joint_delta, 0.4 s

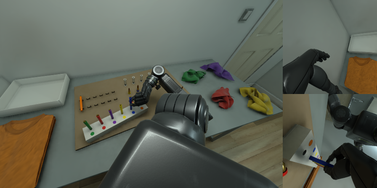R joints -26 37 44 113 122 -104 -152, 246 -339 918, 67 63 -40, -69 72 -2, 1, tips 18 35 124, 19 57 126, 6 45 63, -10 43 55, -22 42 51. L joints 122 17 -52 58 63 -115 33, 522 152 1373, 0 0 -100, -100 0 0, 96, tips 15 12 123, 21 -106 124, 4 -106 125, -13 -107 122, -28 -104 102. Torso joints 282. Base. Head -61 48. Camera 53 -70 1370, 30 -58 -76, -87 -49 4

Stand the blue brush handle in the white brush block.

R501493490489486497483499t502519493i501481492m500500500r500500500l500500500 B500500500 E501500
